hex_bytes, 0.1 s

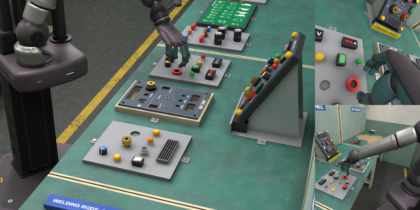R 68 805 1655, 0 100 0, 67 0 -74, 45, tips 14 17 124, 24 77 125, 6 77 125, -10 40 66, -22 40 59. Base. Camera 870, 0 51 86, 100 0 0

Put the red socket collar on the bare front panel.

8027F7817800800800872800800800800800800800800800800800800800800800800800800
